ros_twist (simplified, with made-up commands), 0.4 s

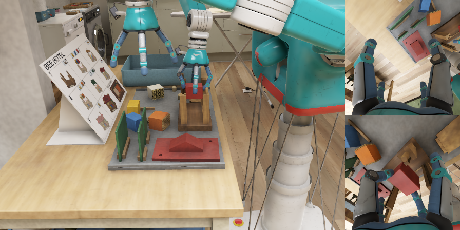R 373 -21 123, 12 15 -98, -99 12 -11, 53, tips 0 -33 123, 75 0 122, 0 33 123, -75 0 122. L 529 235 298, 0 0 -100, 0 -100 0, 126, tips 0 73 123, 73 0 123, 0 -73 123, -73 0 123. Base. Camera 514 966 515, -6 -89 -45, -100 9 -4

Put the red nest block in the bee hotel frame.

right_twist: {linear: {x: 0.002, y: -0.018, z: -0.076}, angular: {x: -0.01, y: 0.02, z: 0.00}}
right_gripper: {position: 0.038}
right_thumb: {thumb_x: 0.000, thumb_y: 0.000, thumb_z: 0.000}
right_index: {index_x: 0.000, index_y: 0.000, index_z: 0.000}
right_middle: {middle_x: 0.000, middle_y: 0.000, middle_z: 0.000}
right_ring: {ring_x: 0.000, ring_y: 0.000, ring_z: 0.000}
left_twist: {linear: {x: 0.000, y: 0.000, z: 0.000}, angular: {x: 0.00, y: 0.00, z: 0.00}}
left_gripper: {position: 0.126}
left_thumb: {thumb_x: 0.000, thumb_y: 0.000, thumb_z: 0.000}
left_index: {index_x: 0.000, index_y: 0.000, index_z: 0.000}
left_middle: {middle_x: 0.000, middle_y: 0.000, middle_z: 0.000}
left_ring: {ring_x: 0.000, ring_y: 0.000, ring_z: 0.000}
cmd_vel: {linear: {x: 0.000, y: 0.000}, angular: {z: 0.000}}
